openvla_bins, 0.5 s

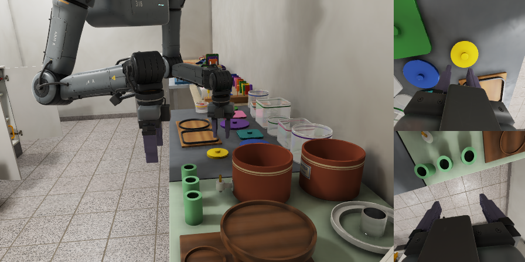R -108 46 774, 4 94 34, 0 34 -94, 94. L 94 12 1164, 4 94 34, -96 -5 26, 38. Base. Camera 488, -4 -94 -34

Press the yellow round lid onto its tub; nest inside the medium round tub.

128 128 128 128 128 128 255 116 139 119 129 130 129 102 128 128 128
